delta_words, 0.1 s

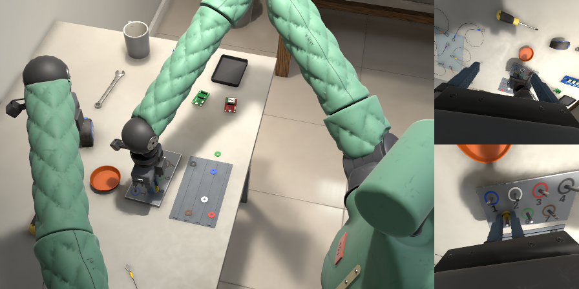R -164 1226 837, 6 100 -1, 22 0 98, 17. L -319 961 759, 0 100 0, 12 0 99, 110. Camera 1254, 0 78 62, 100 -1 0

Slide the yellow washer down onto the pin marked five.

R down 3 tipaway 0 close 8 L right 0
